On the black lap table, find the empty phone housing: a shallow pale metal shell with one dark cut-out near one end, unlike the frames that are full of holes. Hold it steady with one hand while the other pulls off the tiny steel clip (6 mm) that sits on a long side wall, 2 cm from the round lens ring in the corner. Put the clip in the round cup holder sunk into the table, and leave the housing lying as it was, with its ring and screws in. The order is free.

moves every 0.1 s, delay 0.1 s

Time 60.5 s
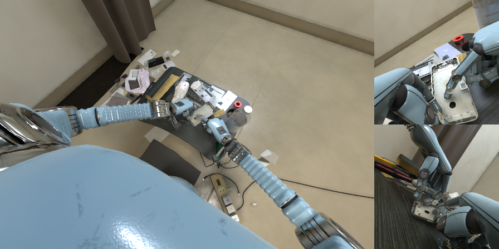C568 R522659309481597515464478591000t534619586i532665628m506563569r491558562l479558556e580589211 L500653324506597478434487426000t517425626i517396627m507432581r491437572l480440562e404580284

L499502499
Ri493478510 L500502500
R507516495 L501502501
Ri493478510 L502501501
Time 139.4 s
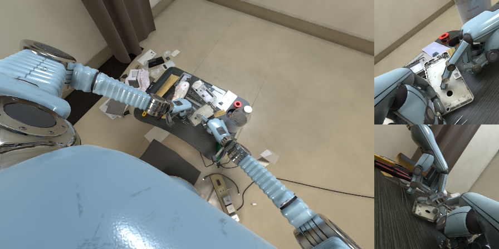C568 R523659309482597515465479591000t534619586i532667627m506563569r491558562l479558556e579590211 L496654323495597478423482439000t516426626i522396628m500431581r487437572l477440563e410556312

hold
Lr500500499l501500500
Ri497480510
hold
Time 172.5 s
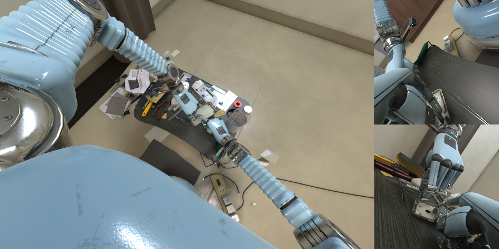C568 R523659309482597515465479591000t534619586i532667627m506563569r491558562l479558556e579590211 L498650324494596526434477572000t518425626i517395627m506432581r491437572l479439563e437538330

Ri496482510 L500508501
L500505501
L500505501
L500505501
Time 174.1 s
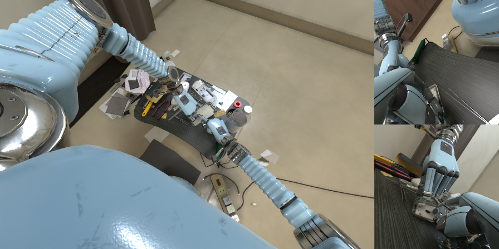C568 R522659309482597515465479591000t534619586i532666627m506563569r491558562l479558556e579590211 L497654326494596526434477572000t518425626i517395627m506432581r491437572l479439563e438541330

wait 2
Ri497482509 L500501501
hold
L501501502
L502501503i500503500
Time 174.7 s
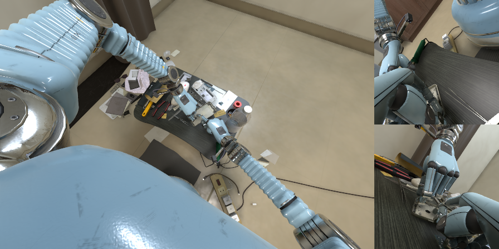C568 R522659309482597515465479591000t534619586i532667627m506563569r491558562l479558556e579590211 L497654326494597526434477572000t518425626i517396628m506432581r491437572l479439563e438541330

L503501503i499503500
L503500503
Ri496481510 L503500503
L503500502
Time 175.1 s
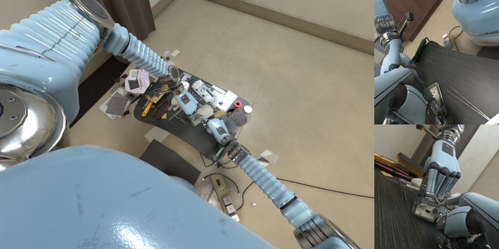C568 R523659309482597515465479591000t534619586i532667627m506563569r491558562l479558556e579590211 L498654327494596526434477572000t518425626i516396628m507432581r491437572l479439563e439541330

Li500501499
L500501501
Li500501500
L500501500
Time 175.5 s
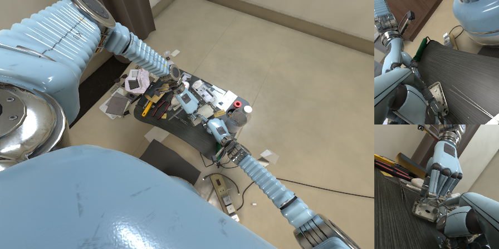C568 R523659309482597515465479591000t534619586i532667627m506563569r491558562l479558556e579590211 L499654327494596526434477572000t518425626i517396627m507432581r491437572l479439563e439541330

hold
Li500501500
L501501499
L501500497
L500501495
L496502496
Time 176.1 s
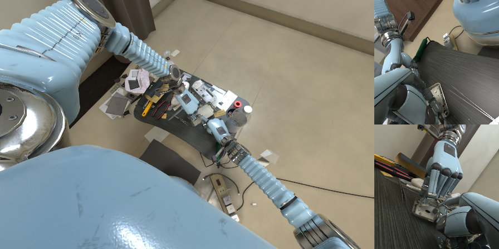C568 R523659309482597515465479591000t534619586i532667627m506563569r491558562l479558556e579590211 L499654326494596526434477572000t518425626i517396627m506432581r491437572l479439563e439541330

L494502497
Ri496480509 L495501498
L497501499
L498501502
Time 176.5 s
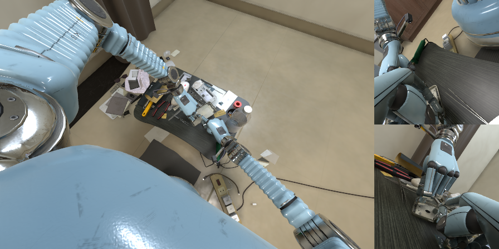C568 R523659309482597515465479591000t534619586i532667627m506563569r491558562l479558556e579590211 L497654325494596526434477572000t518425626i517396627m506432581r491437572l479439563e438541330

L499501503
L501501503
L503501503
L503500503
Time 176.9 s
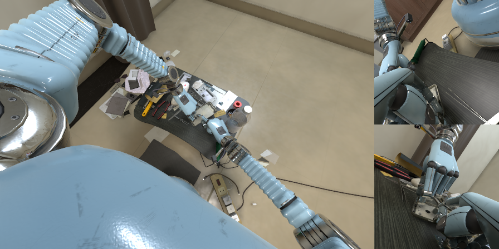C568 R523659309482597515465479591000t534619586i532666627m506563569r491558562l479558556e579590211 L497654326494597525434477572000t518425626i517395627m506432581r491437572l479439563e438541330

L502500503i500502500
L501501501i500503500
Ri497481509
hold
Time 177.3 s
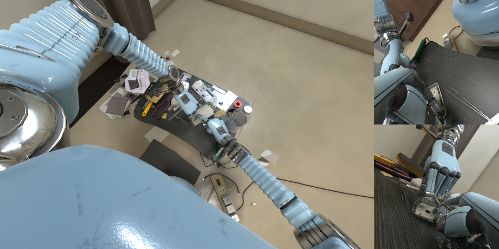C568 R522659309482597515465479591000t534619586i532666627m506563569r491558562l479558556e579590211 L498654326494597526434477572000t518425626i517396628m506432581r491437572l479439563e438541330

hold
Ri496482509 L501501499
L501501498i500503499
L500501497
L498501498i500501500
L497501499
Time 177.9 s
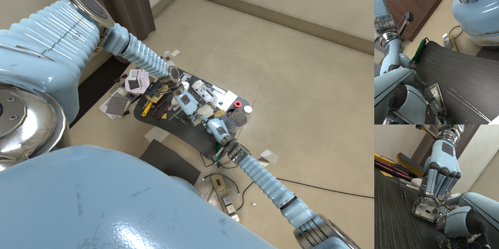C568 R522659309482597515465479591000t534619586i532667627m506563569r491558562l479558556e579590211 L498654326494596526434477572000t518425626i517397627m506432581r491437572l479439563e438541330

L497501499
L498501500
L499501502
L500501503
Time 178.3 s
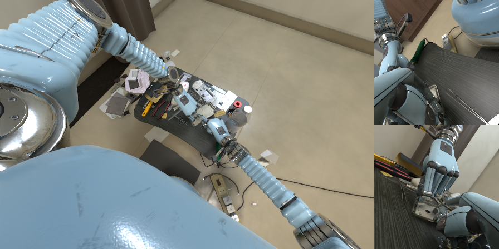C568 R522659309482597515465479591000t534619586i532667627m506563569r491558562l479558556e579590211 L497654325494596526434477572000t517425626i517396628m506432581r491437572l479439563e437541330

Ri496481510 L502501503
L503501503
L503500504
L503500504i499502499
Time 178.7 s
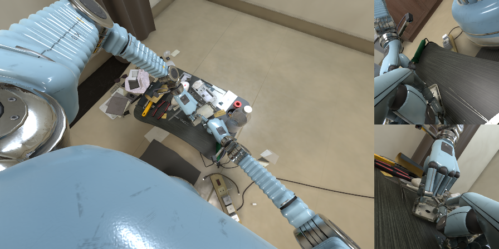C568 R523659309482597515465479591000t534619586i532667627m506563569r491558562l479558556e579590211 L498654326494597525434477572000t517425626i517395628m506432581r491437572l479439563e438541330

L503500503
hold
Li500503500
L500501500
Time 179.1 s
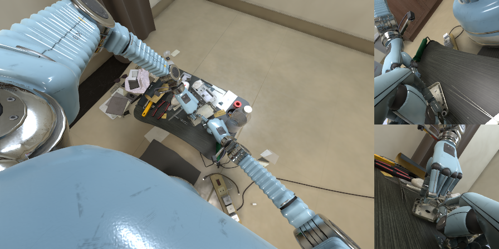C568 R522659309482597515465479591000t534619586i532667627m506563569r491558562l479558556e579590211 L499654327494596526434477572000t518425626i516395627m507432581r491437572l479439563e439541330

hold
Li500504500
hold
hold
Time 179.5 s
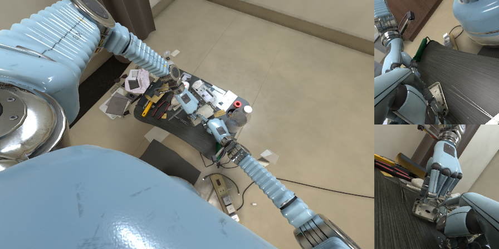C568 R522659309482597515465479591000t534619586i532667627m506563569r491558562l479558556e579590211 L499654327494596526434477572000t518425626i516396628m507432581r491437572l479439563e439541330

Ri497480509
L500501500
L501501498i500504499
L501501497
L499501497i500502499
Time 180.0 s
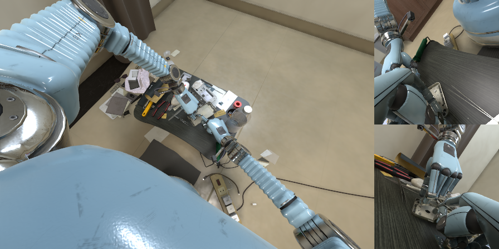C568 R523659309482597515465479591000t534619586i532666627m506563569r491558562l479558556e579590211 L499654327494596526434477572000t518425626i516396628m507432581r491437572l479439563e439541330

Ri496481509 L497501498i500501500
L496502498i500500501
L497502499
L498501501i500501500
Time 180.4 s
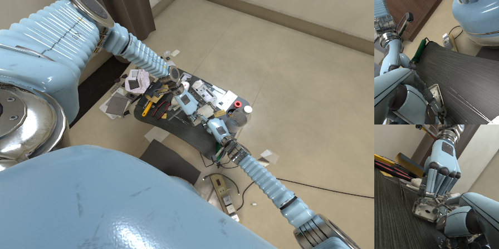C568 R523659309482597515465479591000t534619586i532666627m506563569r491558562l479558556e579590211 L498654326494596526434477572000t517425626i517396628m507432581r491437572l479439563e438541330

Ri496482509 L498501502
L500501502
L502501503
L503500503i500503499
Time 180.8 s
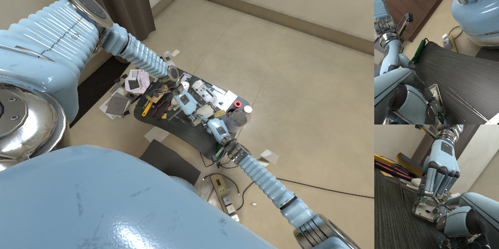C568 R522659309482597515465479591000t534619586i532667627m506563569r491558562l479558556e579590211 L498654326494597526434477572000t517425626i517395628m506432581r491437572l479439563e438541330

L503500504
L502501503
L502500502i500503499
L503500503
